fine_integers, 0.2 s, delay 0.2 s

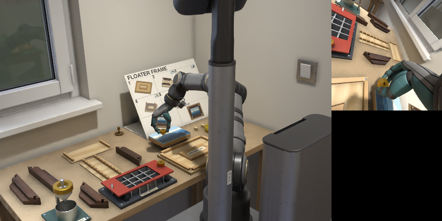R 557 -177 106, -7 -8 -99, 70 70 -11, 20, tips 13 22 104, 18 55 105, 3 54 105. Base. Camera -564 708 749, 72 -58 -36, -64 -77 -4
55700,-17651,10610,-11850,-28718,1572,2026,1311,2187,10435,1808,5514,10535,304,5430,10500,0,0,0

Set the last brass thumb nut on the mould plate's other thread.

51093,-6291,10691,1999,-31403,1577,552,1441,3637,10050,1762,4625,10299,339,4859,10300,-3,4,-1
